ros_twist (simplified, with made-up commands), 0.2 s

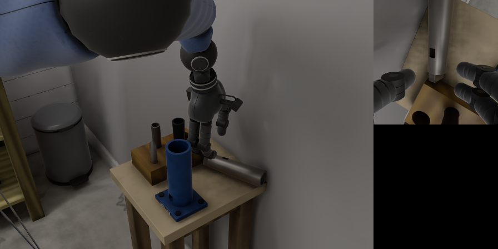R 735 -209 847, 20 13 -97, -78 -58 -24, 52, tips 0 -38 177, 15 36 178, -15 36 178. Camera 396 -968 1459, 28 78 -56, 94 -35 -3

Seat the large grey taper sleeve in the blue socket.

twist: {linear: {x: 0.009, y: 0.002, z: -0.050}, angular: {x: 0.00, y: 0.00, z: 0.00}}
gripper: {position: 0.052}
thumb: {thumb_x: 0.000, thumb_y: 0.000, thumb_z: 0.000}
index: {index_x: 0.000, index_y: 0.000, index_z: 0.000}
middle: {middle_x: 0.000, middle_y: 0.000, middle_z: 0.000}
